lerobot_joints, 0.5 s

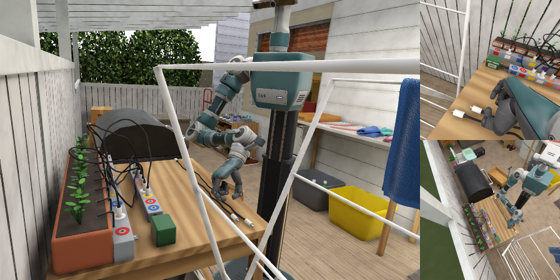R joints 26 18 -68 112 -9 -86 104, 449 90 47, 18 39 -90, 91 -42 0, 10, tips 18 29 106, 18 65 107, 6 43 74, -10 41 66, -21 39 60. Torso joints 811. Base. Camera 1053 484 421, -76 -61 -25, -64 77 6
{"j1.pos": 26.5, "j2.pos": 17.8, "j3.pos": -68.1, "j4.pos": 111.7, "j5.pos": -8.5, "j6.pos": -86.1, "j7.pos": 103.9, "grip.pos": 10, "thumb_x.pos": 17.9, "thumb_y.pos": 29.3, "thumb_z.pos": 106.3, "index_x.pos": 17.7, "index_y.pos": 65.0, "index_z.pos": 107.5, "middle_x.pos": 6.3, "middle_y.pos": 43.1, "middle_z.pos": 74.4, "ring_x.pos": -9.9, "ring_y.pos": 40.5, "ring_z.pos": 65.7, "little_x.pos": -21.5, "little_y.pos": 38.9, "little_z.pos": 59.6, "t1.pos": 810.6, "forward.pos": 0.0, "left.pos": 0.0, "turn_left.pos": 0.0}

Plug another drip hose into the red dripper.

{"j1.pos": 24.6, "j2.pos": 16.6, "j3.pos": -69.3, "j4.pos": 110.5, "j5.pos": -11.1, "j6.pos": -85.1, "j7.pos": 105.7, "grip.pos": 10, "thumb_x.pos": 18.1, "thumb_y.pos": 28.8, "thumb_z.pos": 106.5, "index_x.pos": 17.7, "index_y.pos": 64.8, "index_z.pos": 107.5, "middle_x.pos": 6.3, "middle_y.pos": 43.2, "middle_z.pos": 73.9, "ring_x.pos": -9.9, "ring_y.pos": 40.6, "ring_z.pos": 65.9, "little_x.pos": -21.3, "little_y.pos": 38.9, "little_z.pos": 59.6, "t1.pos": 810.7, "forward.pos": -0.1, "left.pos": 0.0, "turn_left.pos": 0.0}
